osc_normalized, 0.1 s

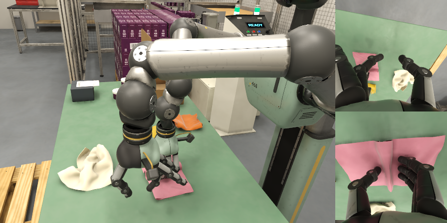R 526 86 19, 0 1 -100, -8 100 1, 38, tips 0 -33 145, 23 24 147, 0 23 147, -23 23 147. L 641 274 150, -1 0 -100, 100 8 -1, 34, tips 0 27 145, 23 -103 129, 0 -25 146, -23 -103 129. Base. Camera 708 689 587, -26 -84 -48, -96 27 4

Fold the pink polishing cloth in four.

[0.000, 0.000, 0.000, 0.000, 0.000, 0.000, 0.54, 0.000, 0.000, 0.000, 0.000, -0.009, 0.000, 0.000, -0.009, 0.000, 0.000, -0.009, 0.000, 0.000, 0.000, 0.000, 0.000, 0.000, 0.000, 0.45, 0.000, 0.000, 0.000, 0.000, 0.000, 0.000, 0.000, 0.000, 0.000, 0.000, 0.000, 0.000, 0.000, 0.000, 0.000]
